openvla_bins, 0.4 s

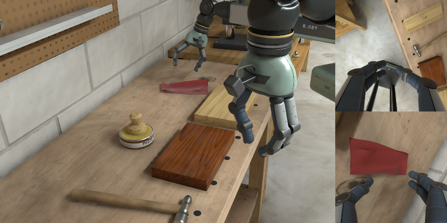R 77 -193 1457, -34 84 43, -93 -25 -25, 77, tips 0 -48 146, 12 46 147, -12 46 147. L 143 45 557, 3 88 48, -62 -36 70, 21, tips 0 20 145, 12 -18 146, -12 -18 146. Camera 615, -5 -88 -47

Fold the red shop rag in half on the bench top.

136 134 125 140 88 88 178 128 128 128 128 128 128 128 128 128 128 128 128 128 128 128 42 128 128 128 128 128 128 128 128 128
